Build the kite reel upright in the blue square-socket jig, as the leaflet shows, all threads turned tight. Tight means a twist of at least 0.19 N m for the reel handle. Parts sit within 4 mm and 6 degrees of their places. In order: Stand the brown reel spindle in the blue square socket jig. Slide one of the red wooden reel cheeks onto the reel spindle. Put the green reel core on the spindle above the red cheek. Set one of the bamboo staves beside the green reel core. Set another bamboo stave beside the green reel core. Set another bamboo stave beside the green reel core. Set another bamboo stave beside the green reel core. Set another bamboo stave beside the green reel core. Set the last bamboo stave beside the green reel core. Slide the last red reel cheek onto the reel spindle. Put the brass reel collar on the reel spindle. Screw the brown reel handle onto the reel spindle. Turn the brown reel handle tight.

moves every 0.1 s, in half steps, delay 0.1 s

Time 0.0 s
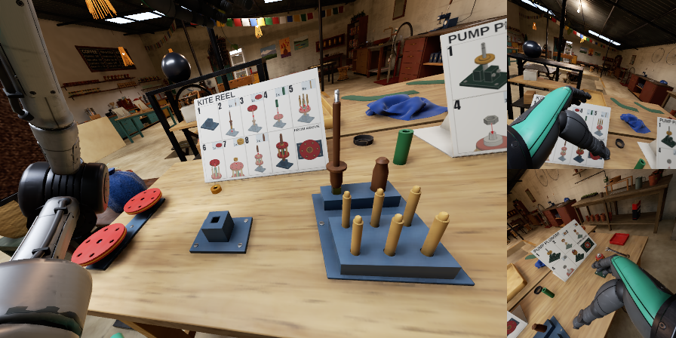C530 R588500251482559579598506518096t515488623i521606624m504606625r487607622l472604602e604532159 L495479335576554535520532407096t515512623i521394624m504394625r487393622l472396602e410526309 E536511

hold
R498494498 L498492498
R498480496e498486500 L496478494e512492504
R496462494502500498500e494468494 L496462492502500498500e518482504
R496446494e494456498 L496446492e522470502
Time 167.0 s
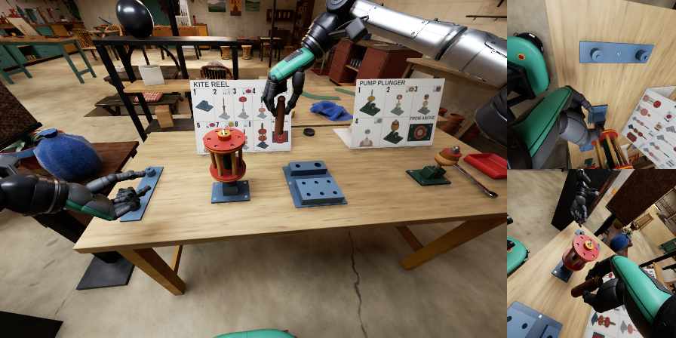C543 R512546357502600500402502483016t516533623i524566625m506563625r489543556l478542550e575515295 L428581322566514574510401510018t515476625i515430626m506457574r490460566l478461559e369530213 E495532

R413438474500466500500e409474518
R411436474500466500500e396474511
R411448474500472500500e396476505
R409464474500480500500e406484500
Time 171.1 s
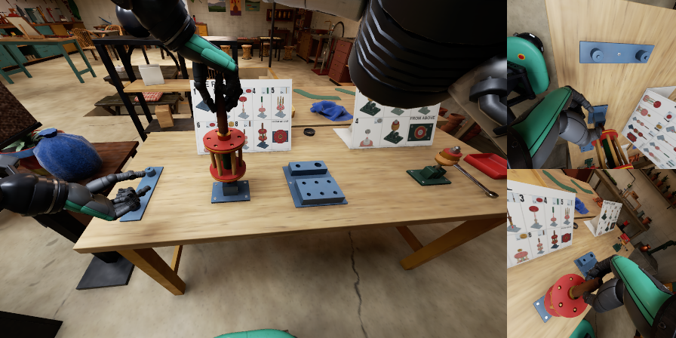C543 R479542345501600501589498545016t515532624i524565625m506563624r489543556l478542550e526502287 L429581322566514574510401510018t515476625i515430626m506457574r490460566l478461559e370530212 E495532

Rm500491497
R500502500t503523491i497486495
hold
Rt502513496i498492498m500495498
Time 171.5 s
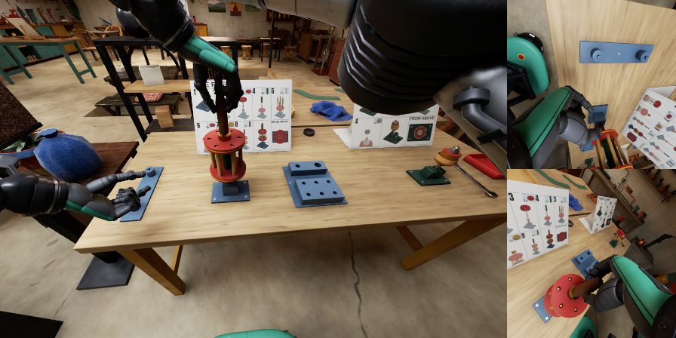C543 R479542345501600501590498544016t515532624i524565625m505563624r489543556l478542550e526502287 L428581322566514574510401510018t515476625i515430626m506457574r490460566l478461559e369530212 E495532

R498504500498498500500t500501500i501499500m500499500e502510506
R500506502496482500500t500499500i501501500m500501500e523514515
R502506502496450500500t500499500i500501500m500502500e563508523
R502504502498418502500t500499500i500502500m500503500
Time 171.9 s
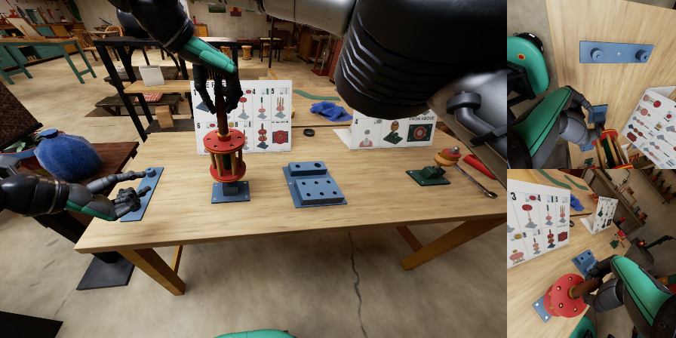C542 R479543346502600499586499551019t515530624i525566626m505563625r489543556l478542550e531504290 L429581322566514574510401510018t515476625i515430626m506457574r490460566l478461559e370530213 E495532

R502496500500394502500t500498500i500502500m500503500e615480511
R502496498500384502500t500497500i500503500m500503500
R504496498500382502500i500501500
R502500500500380502500t500497500m501501500r500500503l501498502
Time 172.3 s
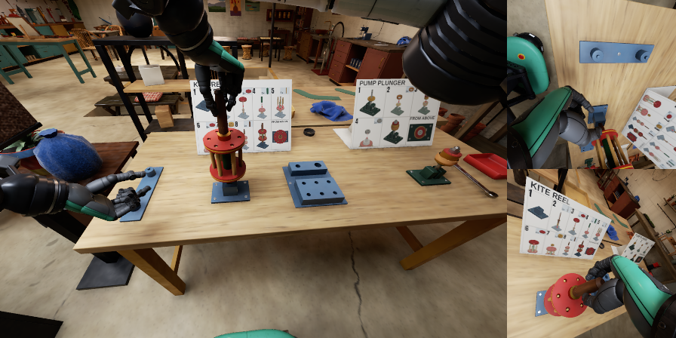C543 R479543345502600499539500592024t515528624i524569626m505567625r489543556l478542550e548502292 L428581322566514574510401510018t515476625i515430626m506457574r490460566l478461559e369530212 E495532

R504500502500380502500m501501500r500499504l501498505
R504500502500380504500i499500500r501497504l500499504
R504498502500382504500m500501501r500499505l500499506e560552503
R502500502500380504500r500500504
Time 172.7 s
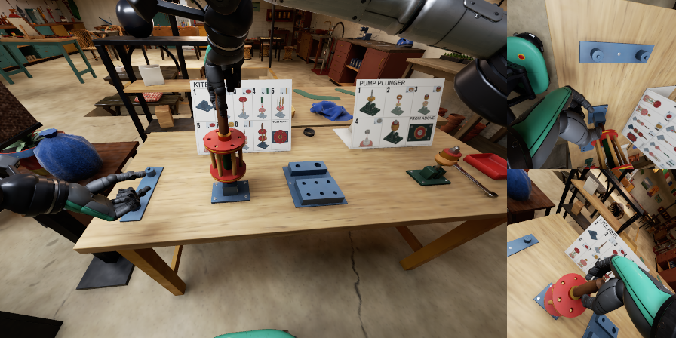C543 R479543345502600499449501586028t515526624i524569626m506568625r490540560l478540555e570513295 L428581322566514574510401510018t515476625i515430626m506457574r490460566l478461559e369530212 E495532

R502500504498380502500r500500504
R500502504498380502500r500500502l501500502
R500502504498380502500r500500502
R500502502498386504500
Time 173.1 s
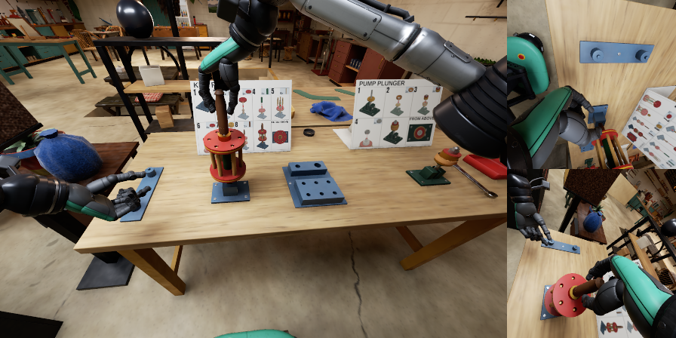C542 R479543346502600500405502531028t515526624i523569626m506569626r490540565l478539559e569521298 L428581322566514574510401510018t515476625i515430626m506457574r490460566l478461559e369530213 E495532

R498502500498396502500e398496512
R498502498500420502500
R498500498500456500500
hold
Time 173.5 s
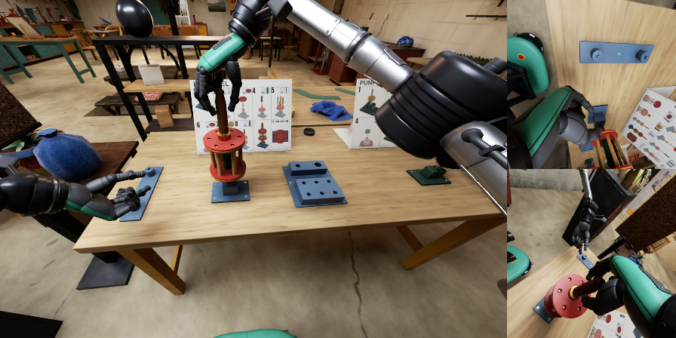C543 R479543346501600500408501462028t515526624i523569626m506569626r490541566l479539560e551522300 L429581321566514574510401510018t515476625i515430626m506457574r490460566l478461559e370530212 E495532

hold
Rt500504501i500494500m500494500
hold
Rt500504500
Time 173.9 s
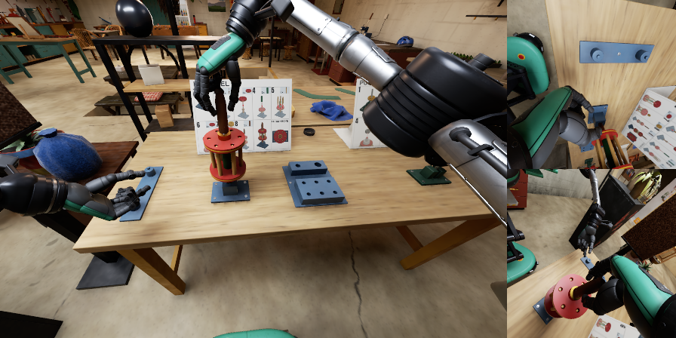C543 R479543346501600499410501456023t515527625i523566626m506566626r490541566l479539560e548521300 L428581321566514574510401510018t515476625i515430626m506457574r490460566l478461559e369530212 E495532

Rt500508498i500496499m500496498l500500499
Rt501515495i499493498m500493497r500500497l500500497
Rt501516495i499492498m500492497l501500497
R502498500500516500500t501514496r500500497
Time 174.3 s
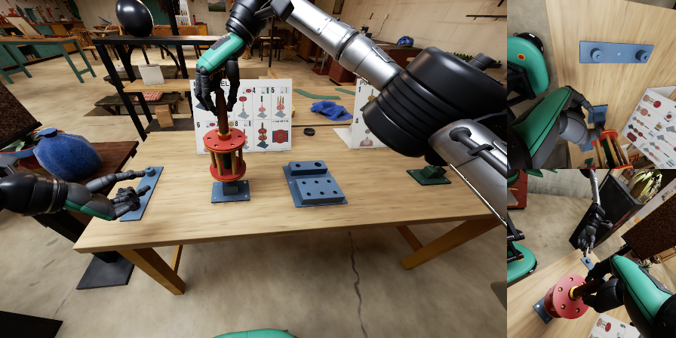C543 R479543346501600499410501456018t515531624i524563625m506564625r490541564l479539558e548521300 L429581321566514574510401510018t515476625i515430626m506457574r490460566l478461559e369530212 E495532

R502498500500550500500r500500497l501501497e570500497
R502498500500584500500t501512497i499494498
R502496498500606500500t501510497i499495498m500495498r500500497l500500498
R500496498502616500500t501508498i499497499m500496499r500501497l500500498
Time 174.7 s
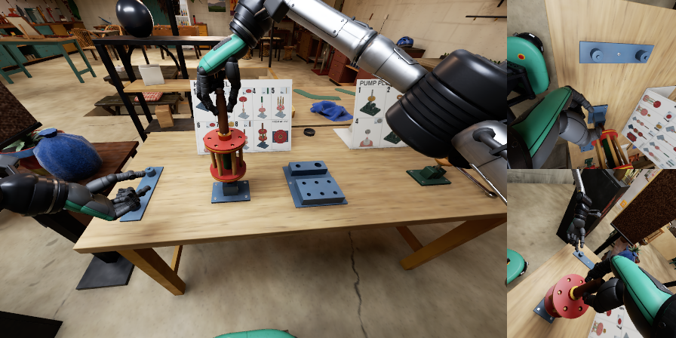C543 R479543346502600499400502494018t515530624i524562625m506563625r490541561l479540555e564521299 L428581322566514574510401510018t515476625i515430626m506457574r490460566l478461559e369530212 E495532

R498496496502620500500t501506498
R498496496502620500500r500501498l500501499e531442473
R498496496500620500500i500497499r500501499
R498496498500620500500t502509498m500495498l500501499e463430484
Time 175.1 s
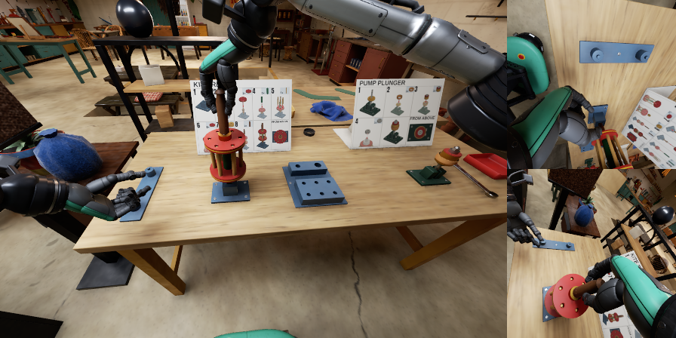C543 R479543345501600499428502569019t514529624i523563625m506564626r490542558l479540553e571511294 L428581322566514574510401510018t515476625i515430626m506457574r490460566l478461559e369530212 E495532

R496498498502620498500t502511498i499496499m500494498r499501499l500501499
R496498498502620498500i499495499
R496498500500622498500t502511497r500501499l500501499e396460495
R498498500500622498500t502509498i499496499m499495498r500501499
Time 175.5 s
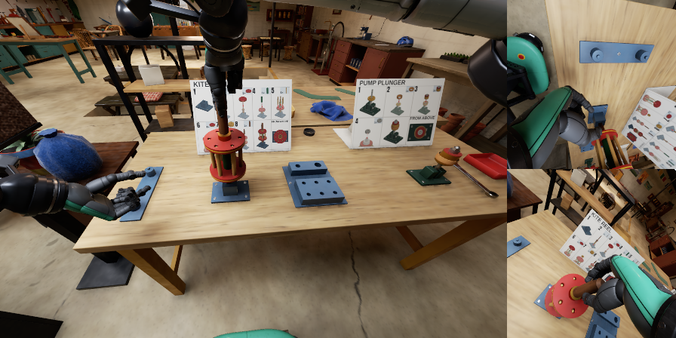C543 R479543345500600499492501600018t515530624i524563625m507564626r490543557l478541552e562503293 L428581322566514574510401510018t515476625i515430626m506457574r490460566l478461559e369530212 E495532

R498498498500622496500t502506498i499497499m499496498r500500499
R498498498500616496500t502505499i500498500m500497499r500499501l501500501
R498500498498606496500t502504499i500498499r500499502l501499502
R498500498498580498500t501502500i500499500m500499500r500500501l500499501e401524486
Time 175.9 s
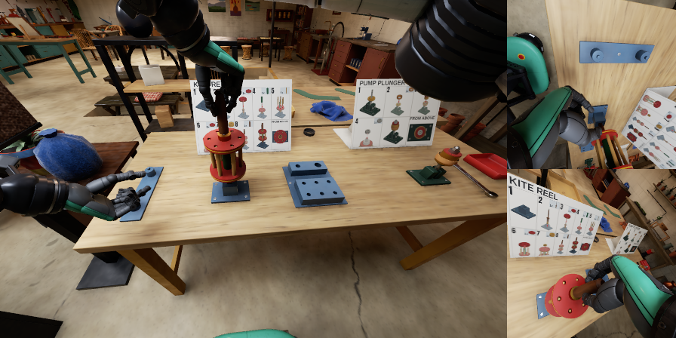C543 R479543346500600500575500567019t515529624i524563626m506564626r490542557l478542552e533503290 L429581322566514574510401510018t515476625i515430626m506457574r490460566l478461559e370530212 E495532

Rt500501500i499500500m499500500r500501499l499500499
R500500496500496500500t500499500i500501500m499501500l500501499
R502500496500452500500t500499500i500502500m500501500l500501499e561492513
R502498498500418500500t500498500i500502500m500502500e593478512
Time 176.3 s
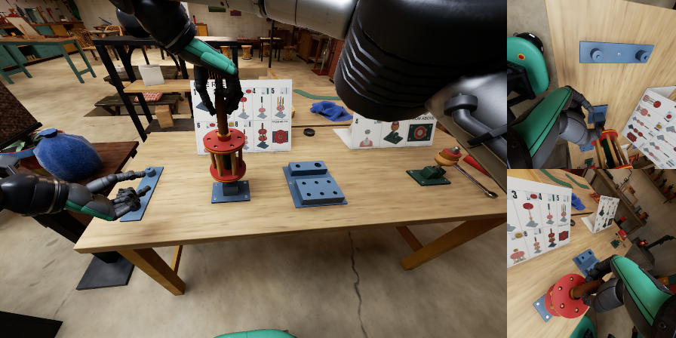C543 R479543346501600499588500548020t515529625i524564626m505565626r490543557l478541552e528504289 L429581322566514574510401510018t515476625i515430626m506457574r490460566l478461559e370530212 E495532

R502498500500394500500t500497500i500503500m500503500
R502498500500384502500t500497500i500504500m500504500r500499501l500499501
R504498498500380502500
R504498500500380502500r500499504l501499503
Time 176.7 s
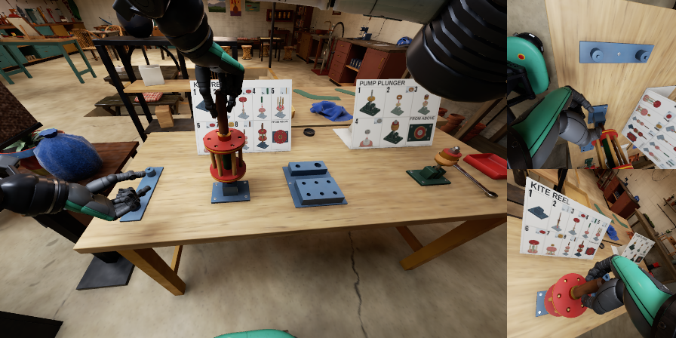C543 R479543345501600499530500595028t515525625i524568626m506569626r490542557l478541552e554502293 L428581322566514574510401510018t515476625i515430626m506457574r490460566l478461559e370530213 E495532

R504498502500380502500r500499504l501500503e598540504
R502500502500382502500m501499500l500500503
R502500502500382502500m501499500r500500502l501498505
R502500502498380502500m500499500r500500502l501498503
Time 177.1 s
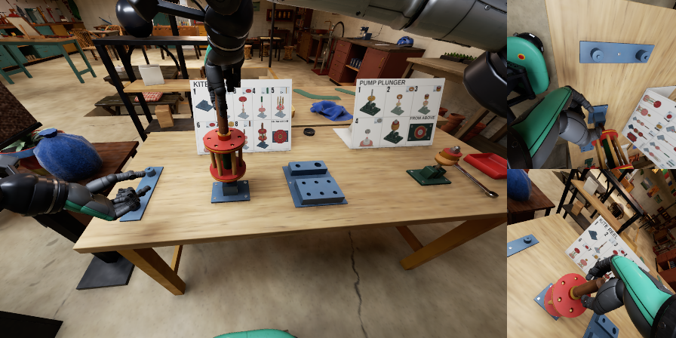C543 R479543345502600500450501587029t515525625i524569626m506569626r490541561l478541555e570511294 L428581321566514574510401510018t515476625i515430626m506457574r490460566l478461559e369530212 E495532

R504500504498380504500m500500499r500500502l501499503e505560518
R502502504498380504500r500500502
R500502504498380504500r500500502
R498504502498384502500
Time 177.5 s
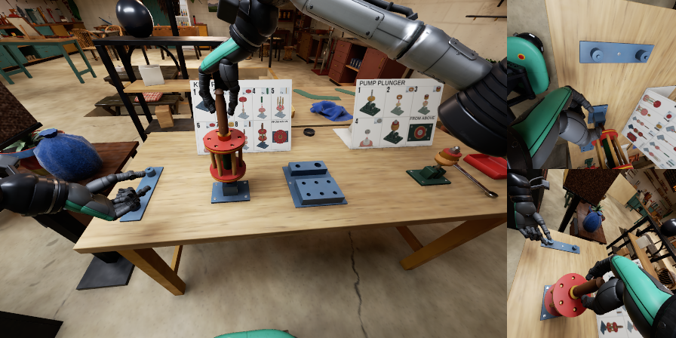C543 R479543345502600500405502531029t515525625i524569626m506569625r490541564l479539559e569520297 L428581322566514574510401510018t515476625i515430626m506457574r490460566l478461559e369530212 E495532

R498502500498396502500r500499501e399498514
R498502498498420502500r500499501
R500498498500458500500
R500500498500486500500
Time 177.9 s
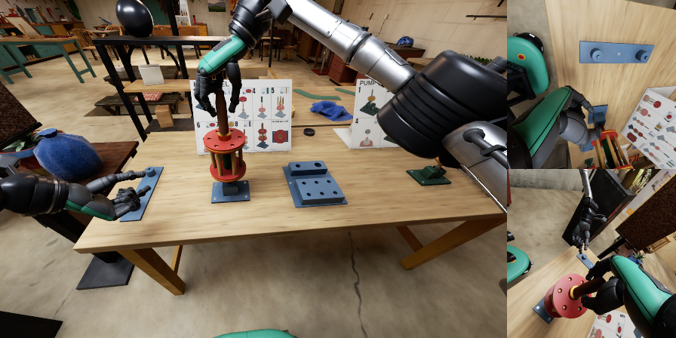C543 R479543346501600499409500458029t515525625i524569626m506569625r490540566l479539559e549522300 L429581322566514574510401510018t515476625i515430626m506457574r490460566l478461559e370530212 E495532

hold
Rt500506500i500494500m500495500
hold
Rm500495500
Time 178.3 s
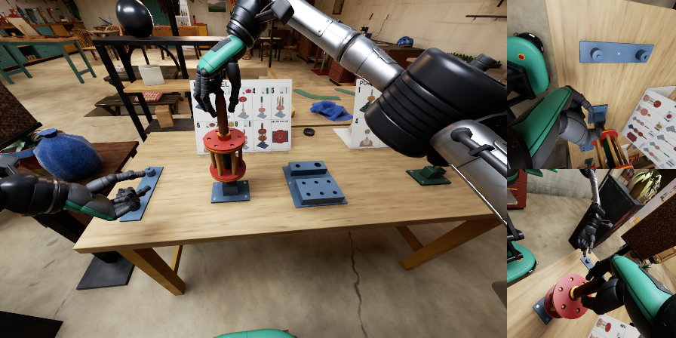C543 R479544346501600499410500456023t515528625i524566626m506566625r490540566l479539559e549522300 L428581322566514574510401510018t515476625i515430626m506457574r490460566l478461559e369530212 E495532

Rt500508498i499496499m500497499
Rt501516495i499492497m500494497r500500497l500500498
Rt501517494i499492497m500493497l501500497
R500498500500516500500t501513496i499493498m499494498r500500497
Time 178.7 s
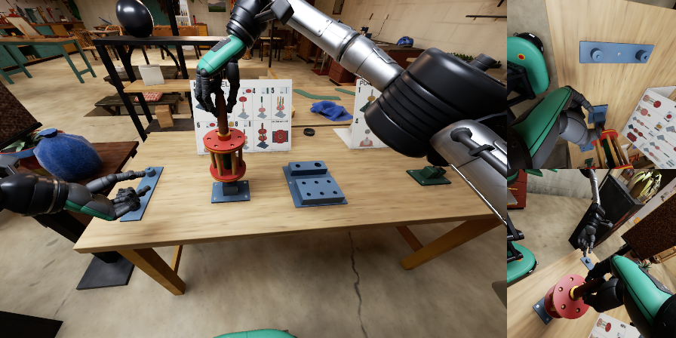C543 R479544346501600499410500456017t515531624i524563625m507564625r490540563l479539558e549522300 L428581322566514574510401510018t515476625i515430626m506457574r490460566l478461559e369530212 E495532

R500496500500550498500r500500497l501501497
R504496500500582498500t502514496r500500497e600496488
R504496498500604500500m500493497r500500497l500500498
R502496498502616500500t502513496m500494497r500500497l500500498
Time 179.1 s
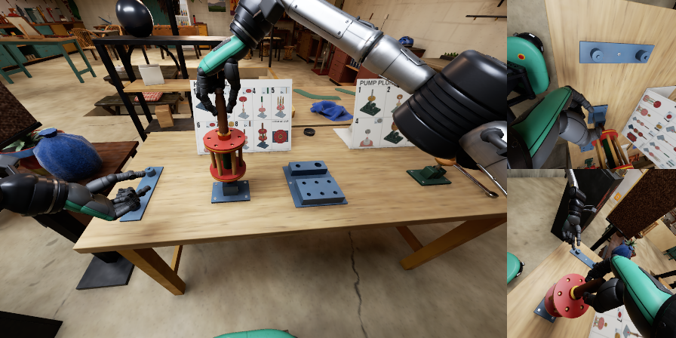C543 R479544346502600499400502503017t515531624i524563625m506564625r490540560l479540555e564521298 L428581322566514574510401510018t515476625i515430626m506457574r490460566l478461559e369530212 E495532

R498496496502620500500t502511497i499494498m500495498l500500498
R496496496502620500500r500501498l500501498e529436471
R498496496500620500500
R498496498500622500500l500501499
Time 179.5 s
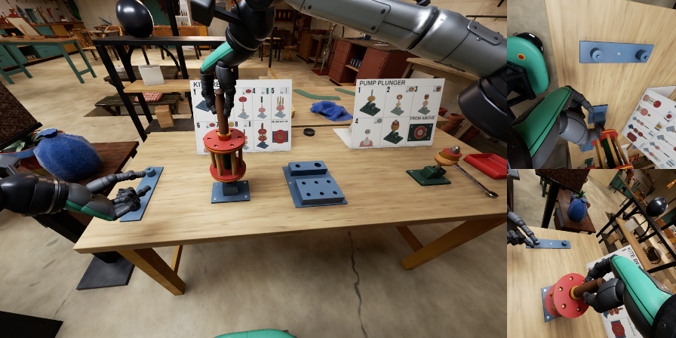C543 R479544345502600499435502576018t515531624i524563625m506564625r491541557l479541552e571510294 L428581322566514574510401510018t515476625i515430626m506457574r490460566l478461559e369530212 E495532

R498496498502622500500r499501499l500501499e435434487
R496496500502622498500
R498496500500620496500
R498496498500620496500r500502499e382478495
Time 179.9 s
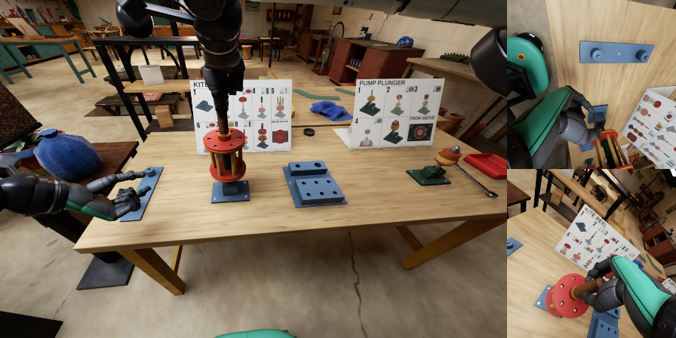C543 R479544345500600499503501600018t515531624i524563625m506564625r490542557l478542551e562501292 L429581322566514574510401510018t515476625i515430626m506457574r490460566l478461559e369530212 E495532

R498498498500622498500
R498496498500618498500e378524499
R498498498500606496500
R500500498498580496500e403530490
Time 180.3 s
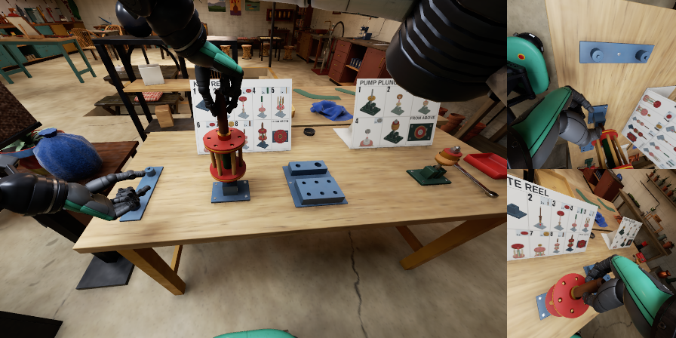C543 R479544346500600500580500560018t515531624i524563625m506564625r490543556l478542551e533503290 L428581321566514574510401510018t515476625i515430626m506457574r490460566l478461559e370530212 E495532

R500498496498544498500
hold
hold
hold
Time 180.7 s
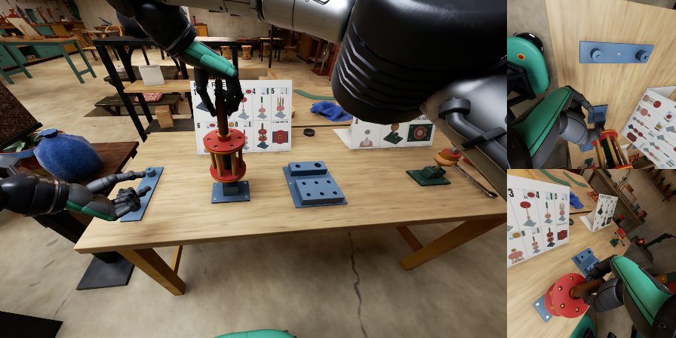C543 R479544346501600499590499544018t515531624i524563625m506564625r490543556l478542551e526505289 L428581322566514574510401510018t515476625i515430626m506457574r490460566l478461559e369530212 E495532

hold
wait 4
R502494498502498500500t501506498i499497499m500497499
R502494496502492500500t500501500i500499500m500499500
R502494498502464500500t500499500i500501500m500501500e546490510
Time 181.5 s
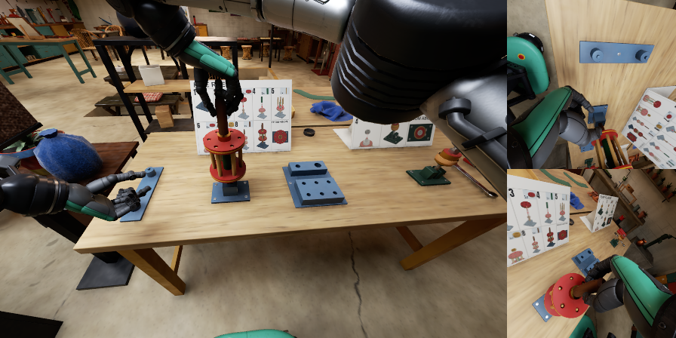C543 R479544345501600500589499545019t515530624i524563625m506564625r490543556l478542551e528504289 L429581322566514574510401510018t515476625i515430626m506457574r490460566l478461559e370530212 E495532

R502494498500430500500t500499500i500502500m500502500
R504496500500402500500t500498500i500502500m500503500e606474507
R504498498500388500500t500498500i500503500m500503500
R504500498500382500500t500497500
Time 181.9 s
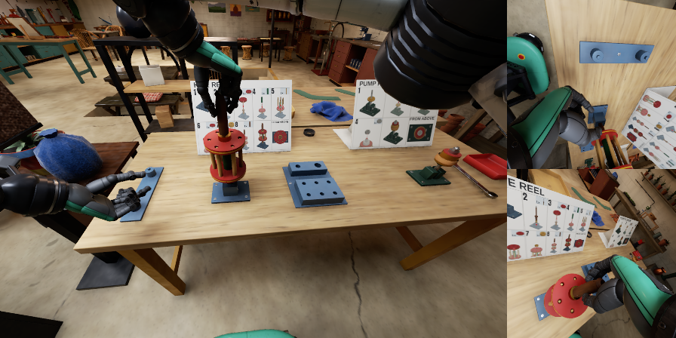C543 R479543345502600500556499583023t515528624i524566625m506567625r490543556l478542551e546500291 L428581322566514574510401510018t515476625i515430626m506457574r490460566l478461559e370530212 E495532

R502498500498380502500t500497500m500500499r500499501l500500501
R502500502498380502500i500501500m500499500r500499502l500499502
R504500502500380502500m501500500l500498504
R504502502500382502500r500498506l500500503e570554505
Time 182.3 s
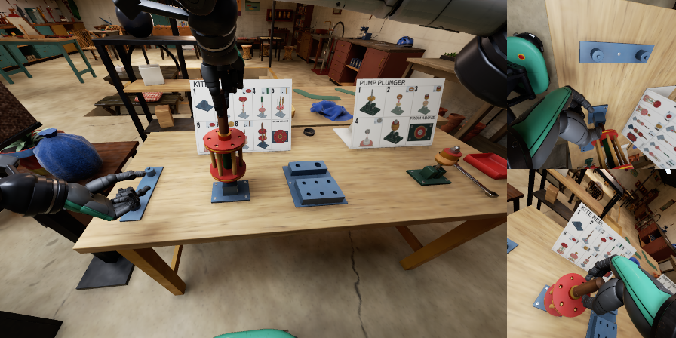C543 R479543345502600500476500597028t515525624i524568625m506568625r490542557l478541553e567507294 L428581322566514574510401510018t515476625i515430626m506457574r490460566l478461559e369530212 E495532

R504502502498382502500m500501500l500500503
R502500502498380502500r500500504l500500503
R500502504498380502500r500500502
R500504504498380502500r500500502e451544526
